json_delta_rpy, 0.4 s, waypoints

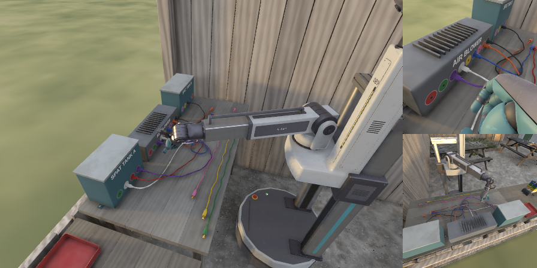R 775 167 136, 45 19 -87, 9 -98 -16, 10, tips 17 27 104, 18 69 105, 6 36 86, -9 31 78, -18 32 70. Base. Camera 426 943 902, 15 -77 -62, -98 -21 2

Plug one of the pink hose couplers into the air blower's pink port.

{"arm": {"position": {"x": -62.1, "y": 31.1, "z": -17.0}, "rotation": {"roll": -0.7, "pitch": 1.2, "yaw": 27.6}, "grip": 0.10, "thumb": {"thumb_x": -0.2, "thumb_y": -0.1, "thumb_z": 0.8}, "index": {"index_x": -0.3, "index_y": -0.1, "index_z": -0.9}, "middle": {"middle_x": 0.4, "middle_y": -0.1, "middle_z": 0.2}, "ring": {"ring_x": -0.1, "ring_y": -0.2, "ring_z": -0.5}, "little": {"little_x": 0.0, "little_y": 0.5, "little_z": -0.6}}, "base": {"forward": 0.1, "left": 0.2, "turn_left": 0.0}}
